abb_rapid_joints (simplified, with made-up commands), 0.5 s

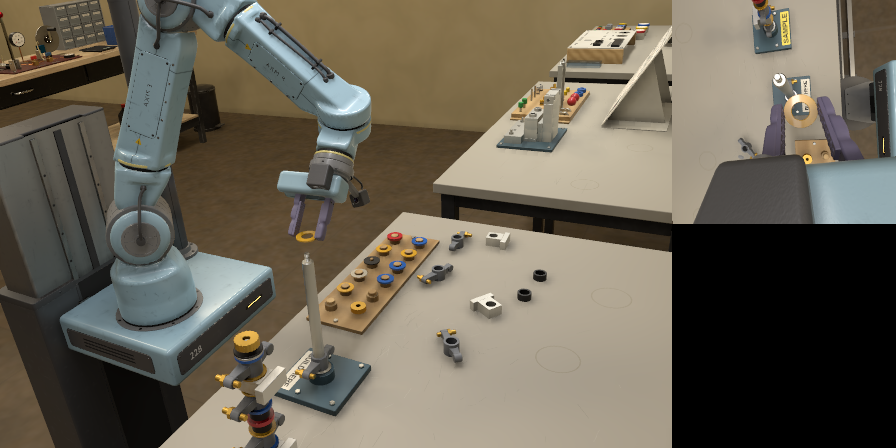R joints -47 15 -32 119 -58 74 102, 443 5 254, 5 -66 -75, -100 -8 1, 33. Torso joints 541. Base. Camera 911 -698 666, -47 77 -43, 87 49 -9
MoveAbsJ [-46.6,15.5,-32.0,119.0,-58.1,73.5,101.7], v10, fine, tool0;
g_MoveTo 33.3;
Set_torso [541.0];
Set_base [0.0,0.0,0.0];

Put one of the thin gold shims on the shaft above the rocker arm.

MoveAbsJ [-41.1,18.1,-34.5,114.7,-56.8,73.3,98.2], v100, fine, tool0;
g_MoveTo 24.8;
